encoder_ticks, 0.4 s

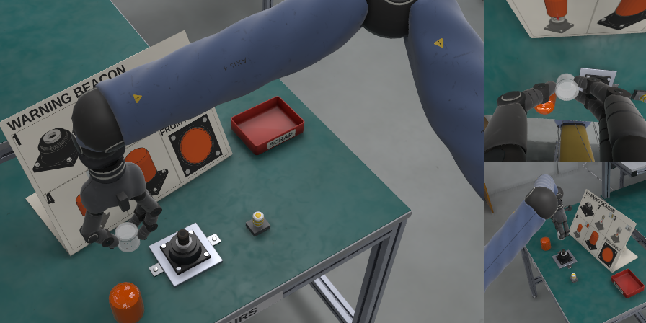R joints 126 1 -122 90 -60 36 -90, 763 138 114, -1 -1 -100, -3 -100 1, 29, tips 0 -26 176, 15 24 177, -15 27 178. Torso joints 446. Camera 89 351 1080, 54 -38 -75, -58 -81 -1
3480,2063,661,3074,1368,2456,1023,29,0,-26,176,15,24,177,-15,27,178,446

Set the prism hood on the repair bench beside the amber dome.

3422,2008,648,3011,1387,2428,1029,14,0,2,164,15,4,170,-15,2,169,446
